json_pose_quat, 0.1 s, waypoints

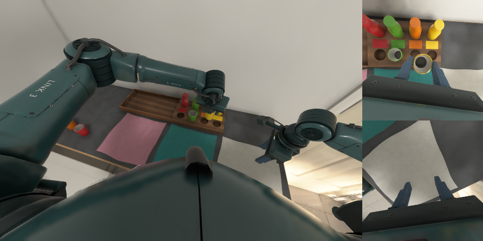R 321 -279 92, 8 5 -100, 87 -48 5, 56. L 486 -88 138, 40 -16 -90, -38 -92 0, 44. Base. Head 6 52. Camera 104 8 530, 62 6 -78, 10 -99 0
{"right": {"position": [0.321, -0.279, 0.092], "rotation": [0.002, -0.860, -0.507, -0.048], "gripper": 0.056}, "left": {"position": [0.486, -0.088, 0.138], "rotation": [0.042, 0.957, -0.191, 0.216], "gripper": 0.044}, "base": [0.000, 0.000, 0.000], "head": [0.101, 0.901]}

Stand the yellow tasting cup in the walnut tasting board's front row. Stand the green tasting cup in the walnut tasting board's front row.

{"right": {"position": [0.302, -0.312, 0.086], "rotation": [-0.006, -0.828, -0.560, -0.029]}, "left": {"position": [0.491, -0.118, 0.122], "rotation": [0.040, 0.959, -0.178, 0.218], "gripper": 0.041}, "head": [0.097, 0.900]}
